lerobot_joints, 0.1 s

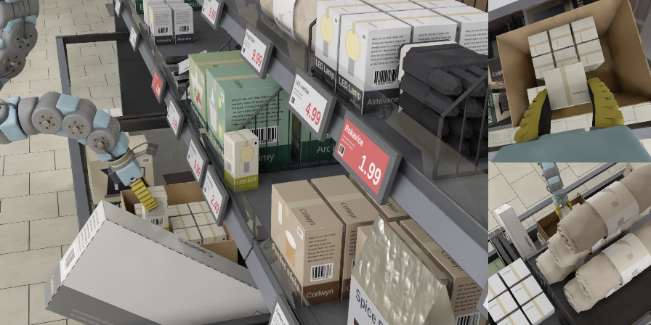R joints 47 -4 30 33 67 -25 -17, 410 -204 1005, 45 6 -89, 11 -99 -1, 59. Torso joints 528. Base. Camera 387 -1797 1863, 15 89 -43, 99 -17 0
{"j1.pos": 47.4, "j2.pos": -4.2, "j3.pos": 29.6, "j4.pos": 33.2, "j5.pos": 66.7, "j6.pos": -24.9, "j7.pos": -17.4, "grip.pos": 64, "t1.pos": 527.9, "forward.pos": 0.0, "left.pos": 0.0, "turn_left.pos": 0.0}

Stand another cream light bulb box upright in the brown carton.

{"j1.pos": 39.0, "j2.pos": -5.4, "j3.pos": 28.5, "j4.pos": 30.9, "j5.pos": 62.3, "j6.pos": -22.5, "j7.pos": -18.9, "grip.pos": 60, "t1.pos": 527.9, "forward.pos": -0.1, "left.pos": 0.1, "turn_left.pos": 0.0}
